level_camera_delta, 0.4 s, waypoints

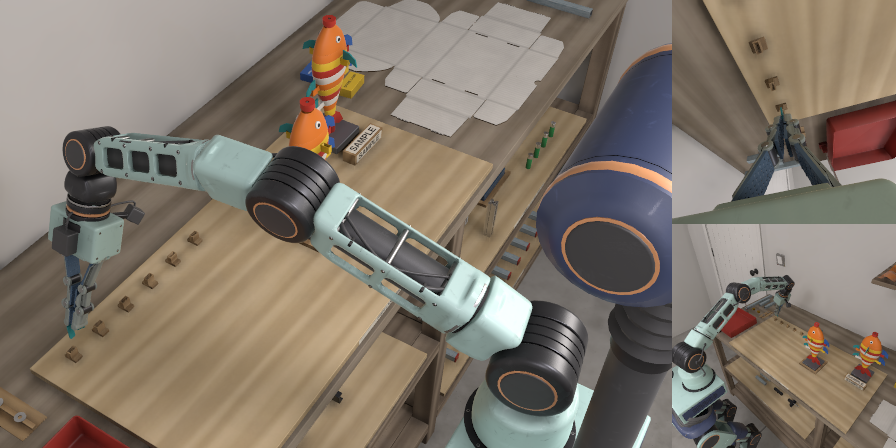R -410 1024 840, -22 92 -33, 84 0 -55, 2. Base. Camera 1121, 0 70 71, 100 0 0

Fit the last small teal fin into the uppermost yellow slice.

R635439560501552498498 B500500500
